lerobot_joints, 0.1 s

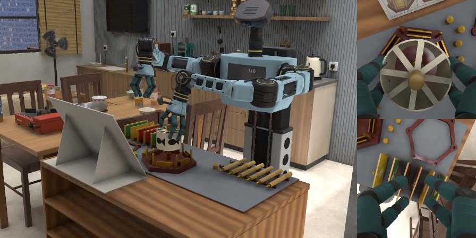R joints 72 85 -49 119 97 -101 106, 404 -354 239, 16 6 -98, 33 -94 0, 24, tips 19 -20 131, 19 20 131, -19 20 131, -19 -20 131. L joints 85 5 -83 83 69 -85 147, 506 -86 138, 30 -12 -95, -35 -94 1, 83, tips 19 50 131, 19 -50 131, -19 -50 131, -19 49 131. Torso joints 694. Base. Camera 1582 962 590, -71 -66 -25, -68 73 2
{"right_j1.pos": 72.1, "right_j2.pos": 85.1, "right_j3.pos": -49.2, "right_j4.pos": 119.4, "right_j5.pos": 97.4, "right_j6.pos": -101.0, "right_j7.pos": 105.5, "right_grip.pos": 21, "right_thumb_x.pos": 18.6, "right_thumb_y.pos": -20.0, "right_thumb_z.pos": 131.2, "right_index_x.pos": 18.6, "right_index_y.pos": 20.2, "right_index_z.pos": 131.2, "right_middle_x.pos": -18.6, "right_middle_y.pos": 20.0, "right_middle_z.pos": 131.1, "right_ring_x.pos": -18.6, "right_ring_y.pos": -19.6, "right_ring_z.pos": 131.1, "left_j1.pos": 85.1, "left_j2.pos": 5.1, "left_j3.pos": -83.5, "left_j4.pos": 83.0, "left_j5.pos": 69.0, "left_j6.pos": -84.6, "left_j7.pos": 146.9, "left_grip.pos": 75, "left_thumb_x.pos": 18.6, "left_thumb_y.pos": 49.5, "left_thumb_z.pos": 131.0, "left_index_x.pos": 18.6, "left_index_y.pos": -49.9, "left_index_z.pos": 131.0, "left_middle_x.pos": -18.6, "left_middle_y.pos": -50.1, "left_middle_z.pos": 131.1, "left_ring_x.pos": -18.6, "left_ring_y.pos": 48.9, "left_ring_z.pos": 131.3, "t1.pos": 693.6, "forward.pos": 0.0, "left.pos": 0.0, "turn_left.pos": 0.0}

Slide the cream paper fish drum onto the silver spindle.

{"right_j1.pos": 72.1, "right_j2.pos": 85.1, "right_j3.pos": -49.2, "right_j4.pos": 119.4, "right_j5.pos": 97.4, "right_j6.pos": -101.0, "right_j7.pos": 105.5, "right_grip.pos": 22, "right_thumb_x.pos": 18.6, "right_thumb_y.pos": -20.6, "right_thumb_z.pos": 131.2, "right_index_x.pos": 18.6, "right_index_y.pos": 20.9, "right_index_z.pos": 131.1, "right_middle_x.pos": -18.6, "right_middle_y.pos": 20.7, "right_middle_z.pos": 131.1, "right_ring_x.pos": -18.6, "right_ring_y.pos": -19.7, "right_ring_z.pos": 131.0, "left_j1.pos": 85.0, "left_j2.pos": 5.1, "left_j3.pos": -83.5, "left_j4.pos": 83.1, "left_j5.pos": 69.0, "left_j6.pos": -84.5, "left_j7.pos": 146.9, "left_grip.pos": 62, "left_thumb_x.pos": 18.5, "left_thumb_y.pos": 44.8, "left_thumb_z.pos": 131.7, "left_index_x.pos": 18.6, "left_index_y.pos": -40.9, "left_index_z.pos": 131.9, "left_middle_x.pos": -18.6, "left_middle_y.pos": -40.6, "left_middle_z.pos": 131.9, "left_ring_x.pos": -18.6, "left_ring_y.pos": 39.8, "left_ring_z.pos": 132.1, "t1.pos": 693.6, "forward.pos": -0.2, "left.pos": -0.1, "turn_left.pos": 0.0}
